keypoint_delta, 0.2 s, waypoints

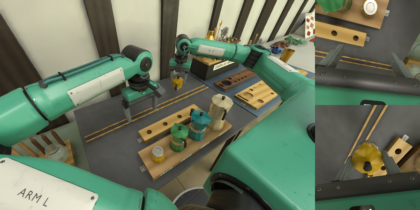R 120 446 699, -1 100 1, 96 1 -28, 63. L -58 383 378, 1 100 -1, -81 0 -59, 102. Base. Camera 619, 0 68 74, 100 0 0

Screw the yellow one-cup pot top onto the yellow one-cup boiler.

R482485447508500486494500512 L445503489514500485487500516 B500500500
